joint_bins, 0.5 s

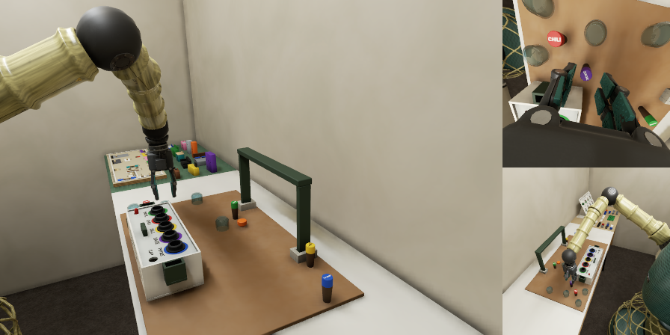R joints 117 16 53 104 -69 -59 -5, 685 48 118, 1 -1 -100, 98 -20 1, 45. Torso joints 653. Base. Camera 435 -1068 538, 45 84 -30, 87 -48 -5

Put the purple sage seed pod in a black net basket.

119 124 123 126 119 136 133 102 129 128 128 128
